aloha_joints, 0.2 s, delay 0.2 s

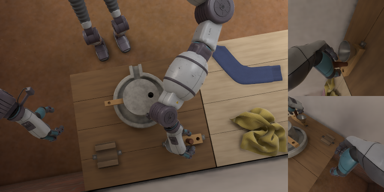R joints 49 70 -22 122 66 -72 44, 608 -339 945, -16 23 -96, 99 0 -17, 62, tips 21 16 153, 30 99 154, 6 99 154. L joints 92 29 -78 84 18 -75 28, 912 156 852, 22 60 -77, -94 35 1, 40, tips 21 -27 153, 30 -87 154, 6 -88 154. Torso joints 447. Camera 784 -5 1881, -13 5 -99, 38 93 0
[1.605, 0.502, -1.370, 1.458, 0.306, -1.307, 0.480, 0.34, 0.021, -0.027, 0.153, 0.030, -0.087, 0.154, 0.006, -0.088, 0.154, 0.849, 1.219, -0.384, 2.136, 1.157, -1.262, 0.775, 0.52, 0.021, 0.016, 0.153, 0.030, 0.099, 0.154, 0.006, 0.099, 0.154, 0.447]

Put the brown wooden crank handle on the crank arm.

[1.603, 0.504, -1.371, 1.455, 0.303, -1.299, 0.481, 0.23, 0.022, -0.033, 0.153, 0.030, -0.079, 0.155, 0.006, -0.080, 0.154, 0.850, 1.219, -0.383, 2.137, 1.157, -1.263, 0.775, 0.52, 0.021, 0.016, 0.153, 0.030, 0.099, 0.154, 0.006, 0.099, 0.154, 0.446]
